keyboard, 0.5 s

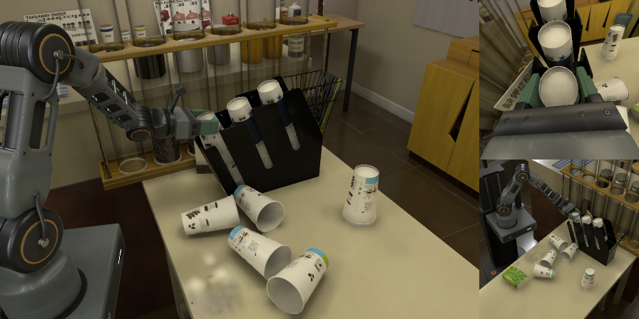R -99 465 923, 90 21 39, 40 -1 -92, 56. Base. Camera 1567, -2 54 84, 100 3 0

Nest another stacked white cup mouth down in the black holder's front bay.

> d9 f26 w4 z13
